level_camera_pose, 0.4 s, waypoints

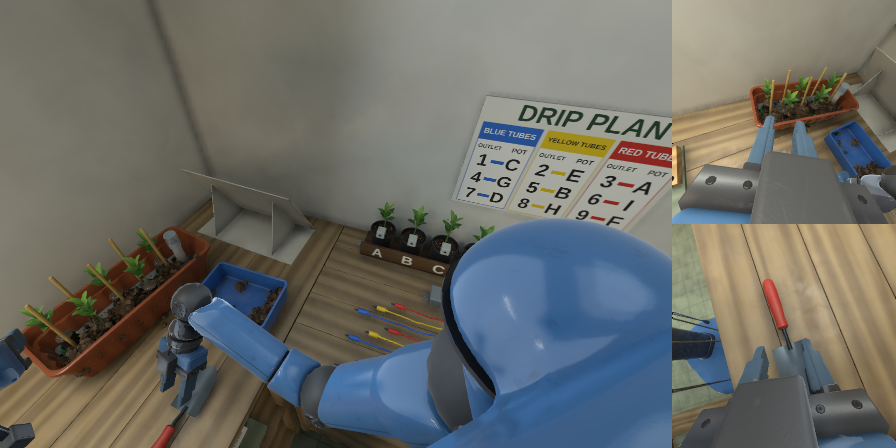R -350 702 215, -27 84 -47, -86 0 50, 46. L -499 429 190, -53 53 66, 78 1 63, 26. Base. Camera 804, 0 68 73, 100 0 0
R413675304473584453414500550046 L375607297447553566578501563026 B500500500

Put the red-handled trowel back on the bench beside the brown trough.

R407688293480582447407500536046
